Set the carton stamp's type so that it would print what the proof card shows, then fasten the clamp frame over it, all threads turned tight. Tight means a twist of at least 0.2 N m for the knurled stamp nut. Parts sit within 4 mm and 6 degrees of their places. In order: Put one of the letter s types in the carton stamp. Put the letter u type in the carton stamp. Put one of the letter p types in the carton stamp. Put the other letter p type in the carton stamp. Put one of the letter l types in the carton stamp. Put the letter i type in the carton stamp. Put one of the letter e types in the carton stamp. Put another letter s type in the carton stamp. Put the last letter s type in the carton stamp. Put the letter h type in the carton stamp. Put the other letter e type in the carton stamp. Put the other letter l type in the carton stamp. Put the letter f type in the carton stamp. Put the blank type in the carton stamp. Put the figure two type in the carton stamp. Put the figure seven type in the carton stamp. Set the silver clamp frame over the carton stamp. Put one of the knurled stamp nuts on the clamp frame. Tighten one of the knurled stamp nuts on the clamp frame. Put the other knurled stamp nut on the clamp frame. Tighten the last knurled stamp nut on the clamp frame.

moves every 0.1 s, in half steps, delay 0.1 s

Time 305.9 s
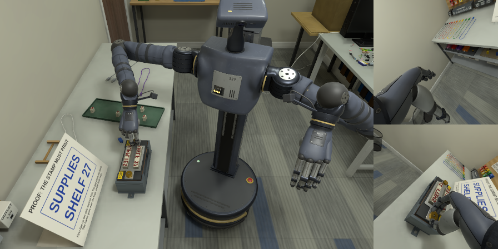C542 R444689441500600502500502400017t514531624i524562624m506564625r490543556l478542551e419633541 L579642363500600500545500589096t515512623i521394624m504394625r488393622l472396602e655638403

Rt502515495i499494498m500491496
hold
Rt502516495i499493498m500490496
hold
R500498502
hold
R500498500500494500500t501509498i499496499m499494498
R500498500500480500500t500501500i500499500m500499500
R500498500500462500500t500499500i500501500m500501500
R500498502500444500500t500498500i500502500m500503500
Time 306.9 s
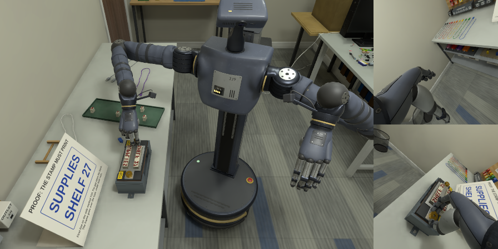C542 R444689441500600502510502401018t515530624i524563625m507564626r490543556l478542551e419633541 L579642363500600500545500589096t515512623i521394624m504394625r488393622l472396602e655638403

R500500502500430500500i500502500
R500500500500420500500t499499500
R498500500500412500500
R500500500500402500500
R500502500500392500500e484490415
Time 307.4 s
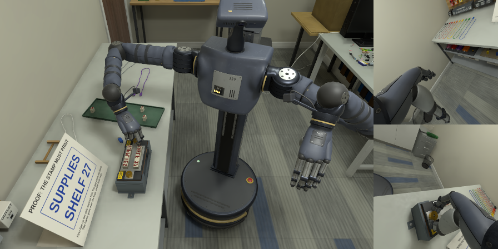C542 R443689442499600502572502431023t514528624i524565625m506567625r490543556l478542551e417633535 L579642363500600500545500589096t515512623i521394624m504394625r488393622l472396602e655638403

R500500498500388500500t500499500m500501500r500500501l500500501
R500500498500386500500i500501500r500498504l500498504
R500500500500386500500t500498500r500499503l500499503e498490396
R500500500500388502500i500502500r500498506l501498505
R500500500500394502500l500500503
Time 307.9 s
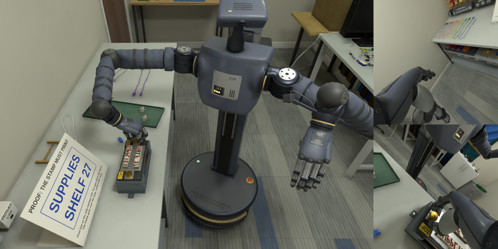C542 R443689441499600499597501526025t514527624i524566625m506568626r490541559l478540554e414631511 L579642363500600500545500589096t515512623i521394624m504394625r488393622l472396602e655638403

R500502500500404502500r500499505l500500503
R498500500500420502500t501500500r500500502l500500502e511492443
R498500500502438502500r500500502
R500500500502464502500
Rl501500501
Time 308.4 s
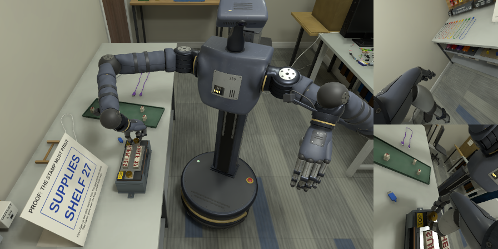C542 R443689441500600499554501584026t515526624i524567625m506568626r490540565l478540558e417629494 L579642363500600500545500589096t515512623i521394624m504394625r488393622l472396602e655638403

hold
hold
hold
R500500500500504500500t500504500i500497500m500495500
R498500500500508500500i500496500
R498500500500518500500t500504500m500495500
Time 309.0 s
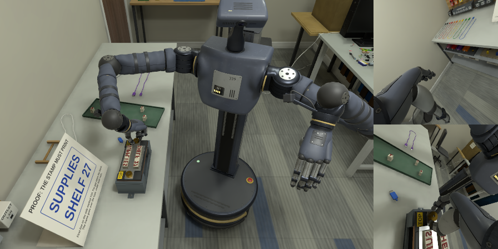C542 R443689441499600499554501584023t515528624i524566625m506565626r490540566l479540559e417629493 L579642363500600500545500589096t515512623i521394624m504394625r488393622l472396602e655638403

R500500502500532500500t500501500i500501500m500499499
R500500502500554500500t501512497i499496499m499493497r500500499l500500499
R500500502498574500500t503524492i498490497m499488495r500500497l500500497e491500551
R500500502498592500500t504529488i498487496m499485494
R500500502500602500500t503527489i498489496r500500497l501500498
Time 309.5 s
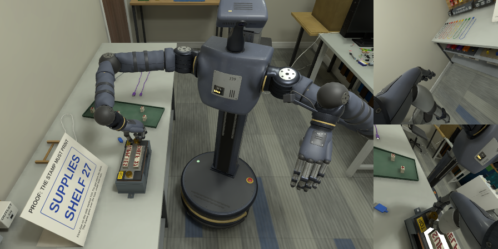C542 R443689441498600499586502551016t515531624i523562625m506563625r490540564l479540557e415630500 L579642363500600500545500589096t515512623i521394624m504394625r488393622l472396602e655638403

R500498502500608498500t503525490r500500497l501501498
R500498502500610498500t503524491i499490497l500501498e503500596
R500500500498610500500t502522492i499491497m500487495r500500497l500500498
R500500500498610500500t502519493m500488495l500500498
R500498502498604500500t501517494i498493498m500489496r500501497l500501498
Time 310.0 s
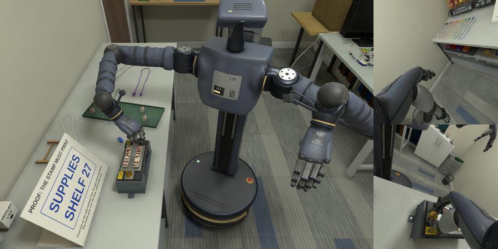C542 R443690441498600501589502455016t515532624i524562625m506563625r490540560l479540554e415631524 L579642363500600500545500589096t515512623i521394624m504394625r488393622l472396602e655638403

R500498502500596500500t501515495i499494498m500490496l500501498
R500500500500590500500t501514495
R500500500498584500500t501513496r499501499l500501499
R500498502498576500500t501514495
R500498500500566500500t502517495m499489496r500501499
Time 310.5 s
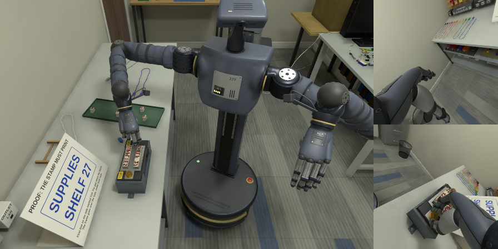C542 R444690441499600502526502404016t515531624i524562625m506563625r490541557l478542551e419633540 L579642363500600500545500589096t515512623i521394624m504394625r488393622l472396602e654638403

R500498500500544500500t502518494i498493498r500501499
R500498500500520500500t502519494r500502499
hold
Rt501518494
Ri499493498
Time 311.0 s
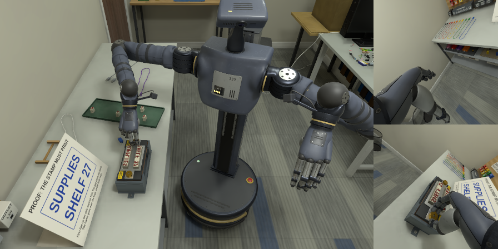C542 R444689441500600501500501400016t515531624i523562625m506563626r490543556l478542551e419634541 L579642363500600500545500589096t515512623i521394624m504394625r488393622l472396602e654638403

Rt501515495i499494498m500490496
R500500500500490500500t500507498i500497499m500496498
R500500500500476500500t500499500i500501500m500501500
R500498500500460500500t500499500i500502500m500502500
R500500500500446500500t499498500i500503500m500503500
R500500500500432500500t499498500i500503500m500503500
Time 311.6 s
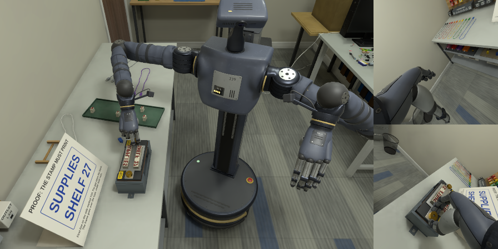C542 R444689442499600502521502402020t516529624i523564625m506565626r490543556l478542551e419634541 L579642363500600500545500589096t515512623i521394624m504394625r488393622l472396602e654638403

R498500500500422500500e489492467
R498500500500414500500i500499500
R500502500500404500500t500499500i500499500m500502500r500499501l500500501e484488433 Le502498500
R502502500500396500500m500502500
R500498498500392500500i500501500m500501500r500500503l500499501
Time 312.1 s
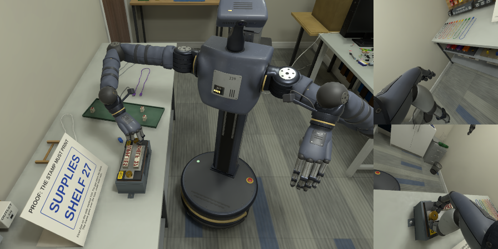C542 R443690442498600501584502446024t515527624i523565625m506568625r490543556l478542552e416632531 L579642363500600500545500589096t515512623i521394624m504394625r488393622l472396602e655637404

R500500498500392500500t500499500r500499504l501497503
R500500500500394502500i500501500r500499503l500499503e497492404
R500500500500398502500i500501500r500497504l501498504
R500500500500404502500m501499500r500498504l501498503
R500502500502416502500l501499503e508494435
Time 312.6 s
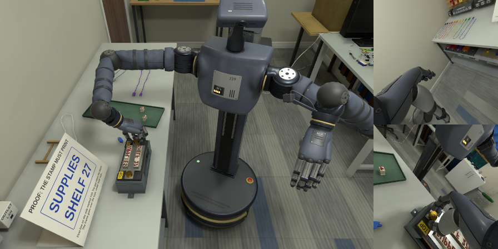C542 R443689441499600499593501538026t515526624i523567625m506568626r490540562l478539556e415630508 L579642363500600500545500589096t515512623i521394624m504394625r488393622l472396602e655637403

R498500500502432502500r500500502
R498500500500452502500r500500502
Rl500500501
R500500502500494500500r500501501l500500501
hold
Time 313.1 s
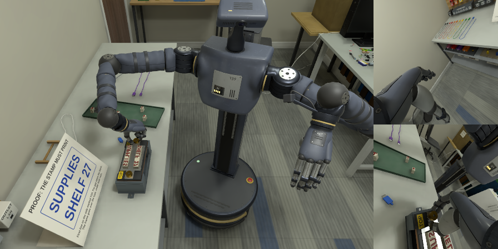C542 R443689441499600498567502574026t515526624i523567625m507567625r490540565l479539559e416630496 L579642363500600500545500589096t515512623i521394624m504394625r488393622l472396602e655637404

R500500500
R500500500500502502500t500504501i500497501m500495500
R500500500500506502500
R500500500500512500500t500505500i500495500m500495500
R500500500500522500500t500504499i500498499m499498499
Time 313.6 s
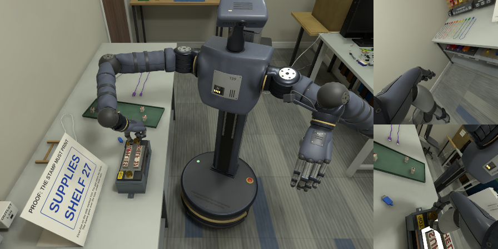C542 R443689441498600499569502572020t515529625i523565626m507565626r490540566l479539559e416630496 L579642363500600500545500589096t515512623i521394624m504394625r488393622l472396602e655637404

R500502500500536500500t501511496i499496498m499494497r500500498l500501498e496494524
R500500500500554500500t502516495i499494498m499492496r500500497l501500497
R500498502500572498500t502516495m500492497r500500497l501500497
R500498502500588498500t503519493i499491497m500490495r500500497l501501498
R500498502500600500500t503519493r500500497l500500498
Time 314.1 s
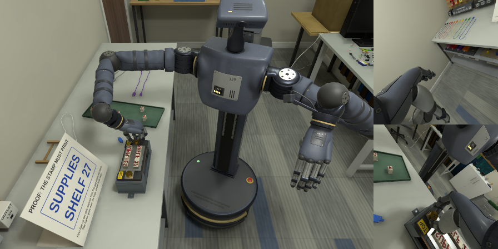C542 R443690441498600500595502532016t514532624i524563625m506564625r490540563l479539556e415630505 L579642363500600500545500589096t515512623i521394624m504394625r488393622l472396602e655638403

R502498502500604500500t503519493i498490497m500488495r500500497l500500498e501504596
R502498502498604500500t503520493r500500497l500500498
R500498502498602500500
R500498502498600500500m499489496r500501498l500501498
R500498502500596500500t503519494
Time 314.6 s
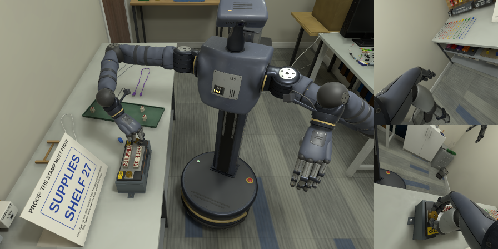C542 R443690442498600502582502442016t514532624i524562625m507563625r490540559l479540553e416632528 L579642363500600500545500589096t515512623i521394624m504394625r488393622l472396602e655637404

R502498500498592500500
R502498500498584500500t503517494i499492497m500490496r499501498l500501499
R502498500500576500500t503516495i499492498m500491497
R500498500500568500500t503515495i499493498r499501499l500501499
R500498500500552500500m500492497r500502499
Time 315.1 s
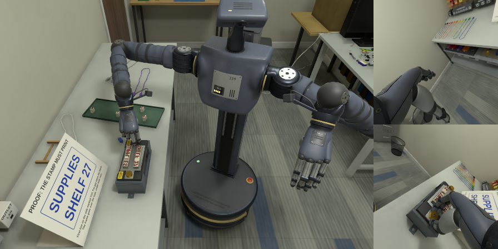C542 R444690442500600502518502402016t514532624i524562625m506563625r490542556l478542551e419633541 L579642363500600500545500589096t515512623i521394624m504394625r488393622l472396602e655637404

R502498500500528500500t503514496
Rt502512496i498494498m500493497
hold
Ri499495498
R498498500500494500500t502507498i499497499m500496498
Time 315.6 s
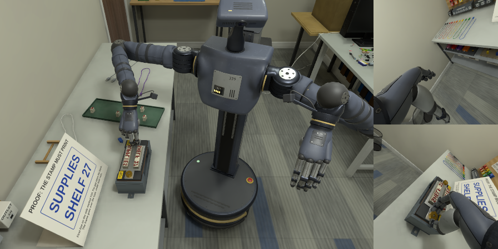C542 R444690441500600502500502400017t514531624i524562625m506563625r490543556l478542551e419633541 L579642363500600500545500589096t515512623i521394624m504394625r488393622l472396602e655637404

R498498500500482500500t500501500i500499500m500499500
R500498500500468500500t500499500i500501500m500501500
R500498502500452500500t499498500i500502500m500503500
R500500502500438500500t499497500i500504500m500504500
R500500500500426500500i500503500
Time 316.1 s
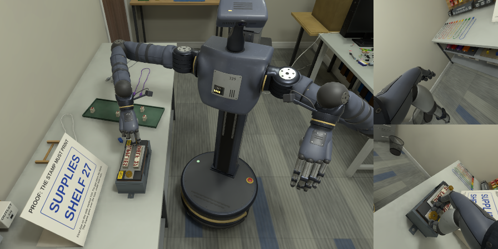C542 R444689442499600502528502404022t515529624i524565625m506566626r490543556l478542551e419633541 L579642363500600500545500589096t515512623i521394624m504394625r488393622l472396602e655637404

R500502500500416500500t500498500i500501500r500499501l500499501e486490457 Le500500498
R500502500500406500500m500501500r500499502
R500500498500398500500m500502500l500499501
R500500498500394500500r500499502l500500501e486490411
R500500498500394500500i500501500r500497504l501499505 Le496506496
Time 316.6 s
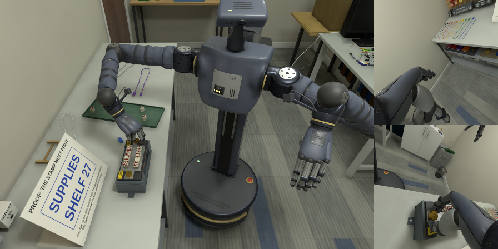C542 R443689442498600501590502456026t514527624i524567625m506568625r490542557l478541552e416632529 L579642363500600500545500589096t515512623i521394624m504394625r488393622l472396602e655637404

R500500500500394500500r500498506
R500500500502394502500l500499502e501490403
R500500500500400502500r500501503l500500502
R500500500500412502500r500500502
R500500502502426502500r500500502
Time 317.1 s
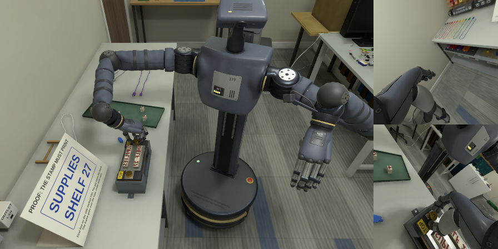C542 R444689441499600498588501547026t514526624i524568625m506568625r490540564l478540557e415630505 L579642363500600500545500589096t515512623i521394624m504394625r488393622l472396602e654639403

R498500502502442502500l500500502e508490457
R498502500500468502500r500500501
hold
Rl501499501
R500500500500500500500
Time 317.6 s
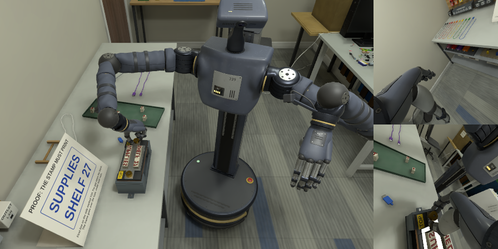C542 R443690441499600499567502574026t514526624i524568625m506568625r490540566l478539559e416629496 L579642363500600500545500589096t515512623i521394624m504394625r488393622l472396602e654638403

hold
Rt501504500i500496500m500496500
R500500500500504500500t501505500m500495500
R500500502500508500500i500495500m500495500
R500500502500518500500t501505499m500497499
R500500500500528500500t502519493i498492497m500492496r500501498l500500498
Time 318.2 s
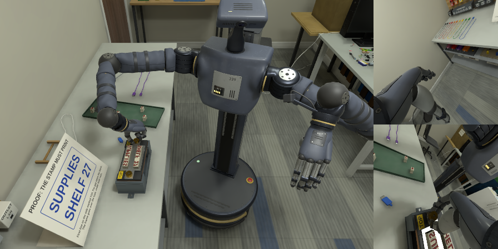C542 R443690441499600499570502571019t515530625i524563625m506564626r490540566l479539560e416629496 L579642363500600500545500589096t515512623i521394624m504394625r488393622l472396602e654638403

R500498500500548500500t504530487i498487495m499487493r500500497l501500497
R500498502500566500500t503526490i498489496m499489495r500500497
R500498502500584500500t502516494i498492497m500492496r500500497l501501497e492504569
R500498502500596500500m501492497r500500497
R500498502500602500500t503517494i498491497r500500497l500500498
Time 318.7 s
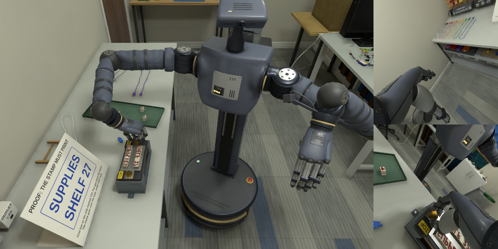C542 R443690441498600500598502521016t514533623i524563625m505564625r490540562l479539556e415630507 L579642363500600500545500589096t515512623i521394624m504394625r488393622l472396602e654638403

R500498502498604500500t503519493i498489497m500490496r500500497l500500498
R500498502498604500500t503521492i498489496l500500498e511504597
R502498502498602500500r500501497l500501498
R502498500498598498500t503520493l500501498
R502498500498592498500
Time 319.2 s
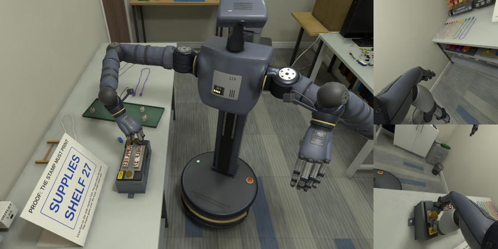C542 R444690442498600502575502433016t514533623i524563625m506563625r491541558l479540553e416632530 L579642363500600500545500589096t515512623i521394624m504394625r488393622l472396602e655638403

R502496500500586500500t503521492r499501499l500501499
R502498500500580500500t503515495i499492498m500493497l500501499
R502498500500572500500t503516495m500492497r499501499
R500498500500560500500t503518493i498490497m500491496r500502499
R500498498500538500500t503520493m500490496
